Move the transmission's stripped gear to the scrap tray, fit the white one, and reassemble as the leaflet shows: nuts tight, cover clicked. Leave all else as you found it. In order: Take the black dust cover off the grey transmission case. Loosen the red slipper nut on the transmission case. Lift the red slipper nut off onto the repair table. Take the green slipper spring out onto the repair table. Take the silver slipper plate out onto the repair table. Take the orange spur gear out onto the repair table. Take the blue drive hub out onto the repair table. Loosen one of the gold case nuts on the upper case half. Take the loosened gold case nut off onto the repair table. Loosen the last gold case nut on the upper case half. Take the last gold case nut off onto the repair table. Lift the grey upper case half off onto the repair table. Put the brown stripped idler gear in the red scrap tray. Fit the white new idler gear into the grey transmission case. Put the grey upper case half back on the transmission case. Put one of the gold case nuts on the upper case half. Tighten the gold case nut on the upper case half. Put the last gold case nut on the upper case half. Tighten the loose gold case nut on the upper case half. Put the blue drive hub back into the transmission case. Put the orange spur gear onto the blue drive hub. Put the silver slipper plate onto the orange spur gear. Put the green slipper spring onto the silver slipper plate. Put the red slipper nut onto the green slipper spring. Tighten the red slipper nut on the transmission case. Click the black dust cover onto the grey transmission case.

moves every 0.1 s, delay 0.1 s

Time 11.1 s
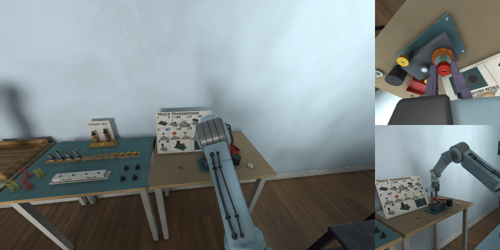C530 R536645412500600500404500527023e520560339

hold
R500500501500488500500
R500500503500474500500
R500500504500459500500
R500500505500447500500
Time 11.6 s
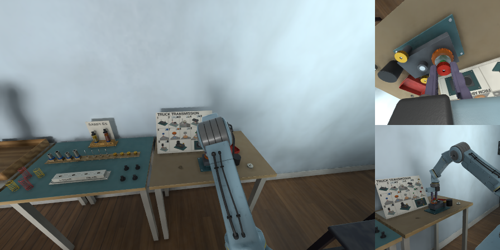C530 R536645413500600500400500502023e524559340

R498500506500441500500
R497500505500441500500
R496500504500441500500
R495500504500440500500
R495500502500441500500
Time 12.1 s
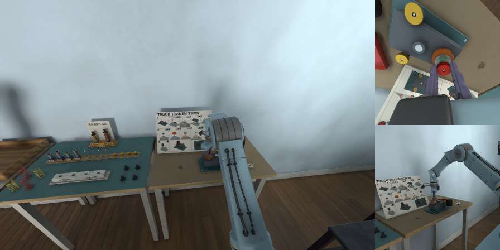C530 R535645415500600500452500412023e533559342

R494500501500441500500
R494500500500441500500e518500501
R494500499500441500500
R495500498500441500500
R496500497500441500500
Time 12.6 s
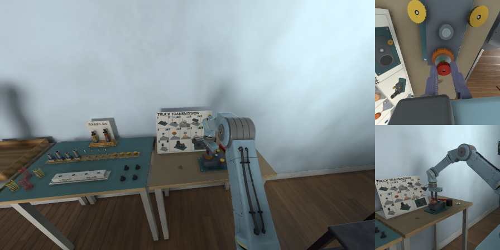C530 R532645415500600500558500419023e542559342

R497500496500441500500
R497500495500441500500
R499500495500442500500
R500500495500444500500
R501500495500444500500
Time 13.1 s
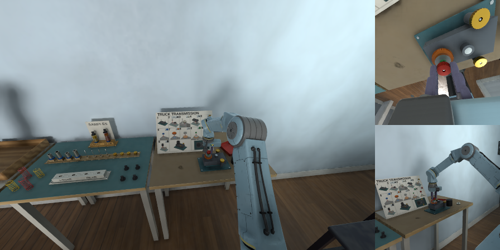C530 R531645413500600500599500514023e549559342

R502500496500444500500e519501499
R503500496500444500500e520503499
R504500497500445500500e518503499
R504500498500446500500
R505500499500446500500
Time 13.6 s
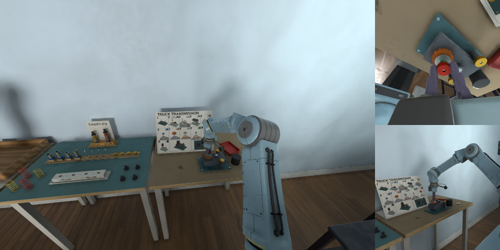C530 R532645410501600500538500593023e559560341

R505500500500447500500
R505500501500448500500
R504500502500448500500
R504500502500448500500e525516505
R503500503500449500500e535525507
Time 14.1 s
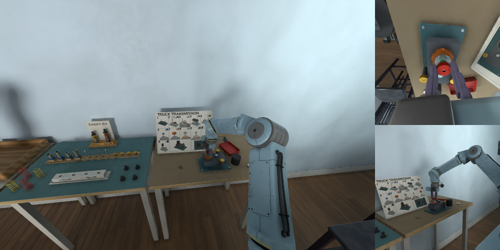C530 R535645410501600500443500582023e568564342

R503500503500455501500e527523507
R502500503500463501500
R501500502500474501500
R500500502500484501500
R500500501500492501500
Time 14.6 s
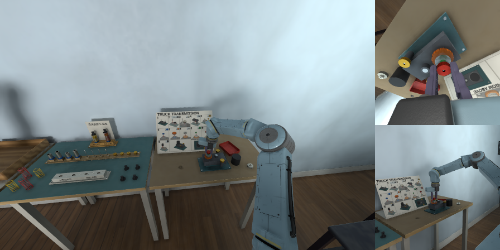C530 R536645412500600501403500526023e575570344

hold
hold
R501499498500513501510
R502499496500529501500
R500500495499542500500e486484494
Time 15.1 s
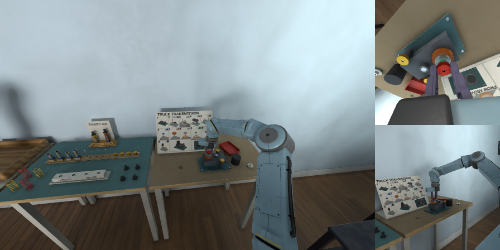C530 R537645411500600501407500536030e575569343

R497501495499549500500e468474492
R494499496500552500500e464474492
R495498496501552500500e474483494
R494500498501552500500
R493500499500552500500
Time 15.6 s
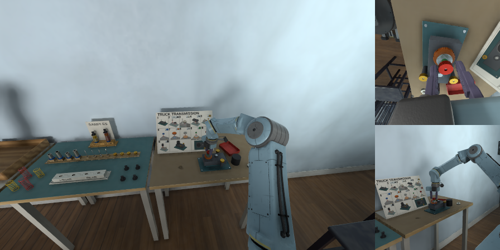C530 R534645409500600501482500598033e560559340

R493499500500551500500
R493500501500553500500
R493500503500554500500
R494500505500555500500
R495500506500556500500
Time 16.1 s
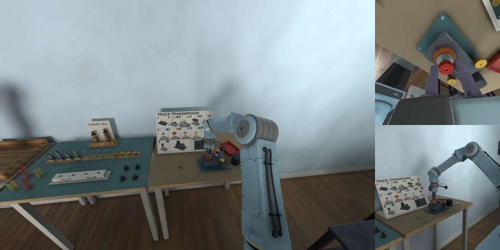C530 R531645410500600500566500575033e551557340

R496500507500556500500
R497500507499556500500
R500501507499558500500
R501501508500559500500e487504504
R503500508500559500500
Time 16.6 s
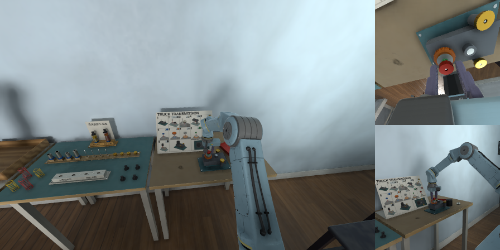C530 R530645414500600500595500468033e541558342

R505500507500559500500
R505500505500559500500
R507500504500559500500
R508500502500559500500
R508500501500560500500
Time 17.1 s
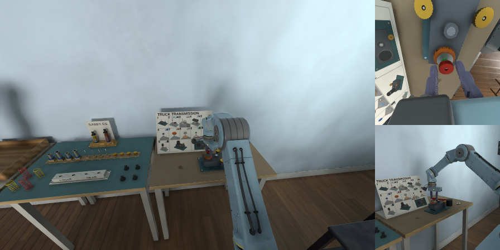C530 R533645417500600500524500403033e533560343

R508500499500559500500
R508500498500559500500
R506500495500559500500
R505500494500559500500e486500496
R504500493500559500500
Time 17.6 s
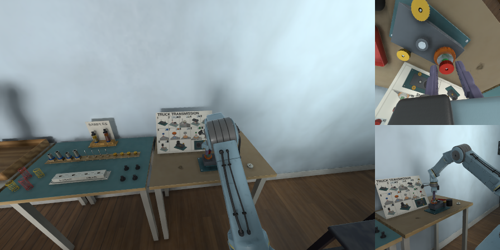C530 R536645415500600500424500436033e525561341

R503500493500559500500
R500500493500551500500
R499500495500538500467
R499500497500522500500
R497500499
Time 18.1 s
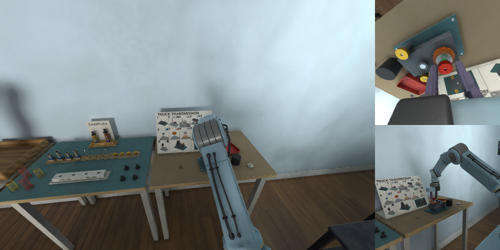C530 R537645412499600500402499522024e517562340

R499500501500492500500
R500500503500478500500
R500500504500462500500
R499500505500449500500
R498500505500443500500
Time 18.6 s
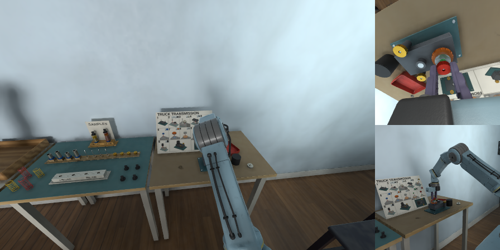C530 R536645413500600500402500482023e522561340

R497500505500442500500
R496500504500441500500
R495500503500441500500
R494500502500441500500
R494500501500441500500e519498501
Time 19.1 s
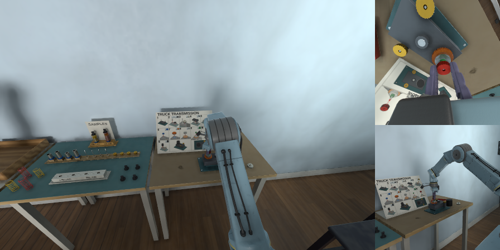C530 R534645416500600500482500402023e531560342

R494500500500441501500
R494500498500442501500
R495500497500442500500
R496500496500441500500
R497500495500441500500
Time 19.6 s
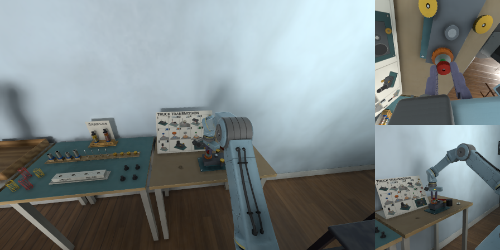C530 R532645415500600500573500432023e540558342

R498500495500442500500
R499500495500442500500
R500500495500443500500
R501500495500444500500
R502500495500443500500
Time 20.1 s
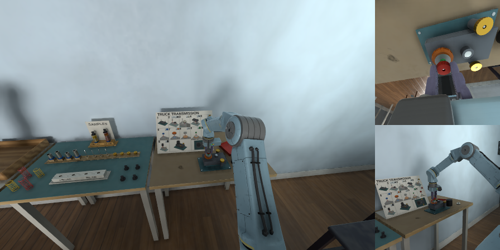C530 R531644412501600500595500532023e548557341

R503500496500444500500
R504500497500446500500e520502500
R505500498500447500500
R505500499500447500500
R505500500500447500500
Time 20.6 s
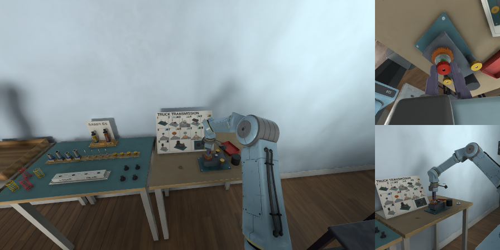C530 R533645410501600500521500598023e557559341

R505500501500448500500
R505500502500448500500
R504500503500448500500
R504500503500449500500e516511504
R503500504500454500500e520515505
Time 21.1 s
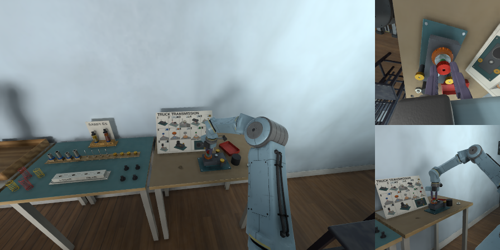C530 R536645411500600501431500572023e565562342

R502500503500462500500e516513505
R501500503500472500500
R500500502500481500500
R500500501500490500500
hold
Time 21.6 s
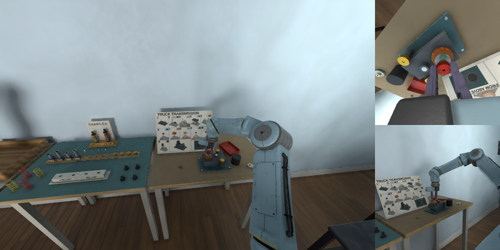C530 R536644412500600501403500524023e570566343

hold
R501500498499513500510
R502500495499528500500
R500501494500540500500e482483493
R497500494500548500500e474480493
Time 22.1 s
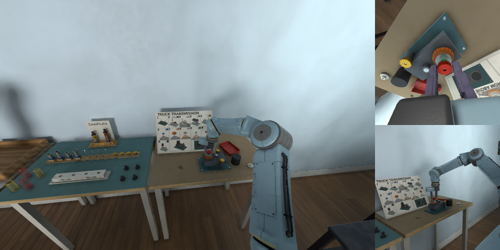C530 R537645411500600500413500549033e566563342

R494499496500551500500
R495500497500551500500
R494500497500552500500
R492499498500553500500
R493500500500554500500
